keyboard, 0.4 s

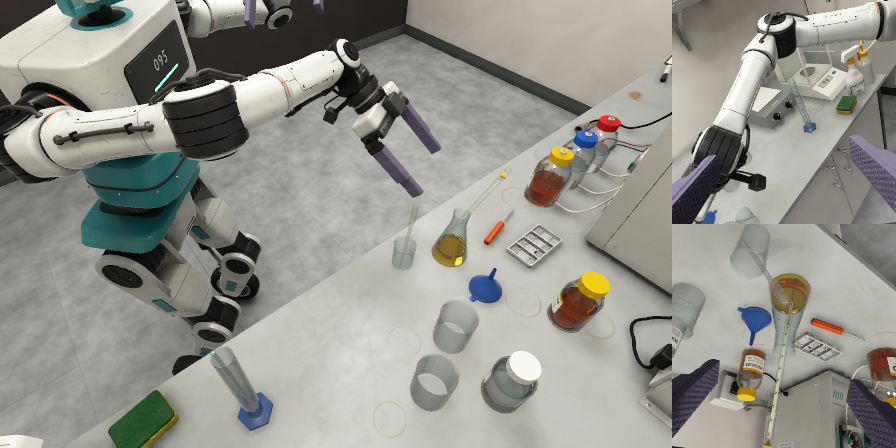R 163 508 588, 65 71 -27, 40 -2 91, 127. L -106 281 771, -1 43 -90, -97 23 12, 128. Camera 747, -2 75 66, 100 2 0

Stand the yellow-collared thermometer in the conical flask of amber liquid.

R> a4 r4 w1
